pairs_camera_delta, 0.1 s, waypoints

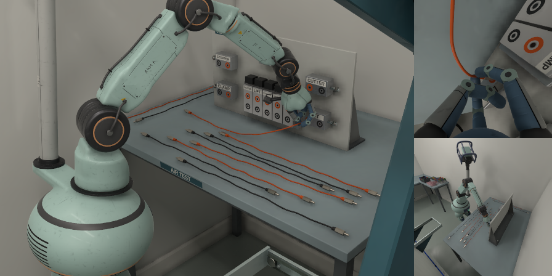R 316 -53 1696, 35 67 65, 63 -68 37, 21, tips 0 28 100, 8 -12 137, -8 -12 137. Base. Camera 778, -4 -90 -43

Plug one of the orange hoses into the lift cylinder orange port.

position x=-1 y=+0 z=-1 rotation rx=+0.3 ry=+0.1 rz=-0.5 grip=-18 thumb thumb_x=+0 thumb_y=-1 thumb_z=+0 index index_x=-11 index_y=+9 index_z=-1 middle middle_x=+10 middle_y=+9 middle_z=-1 | base forward=+0 left=+0 turn_left=+0.0
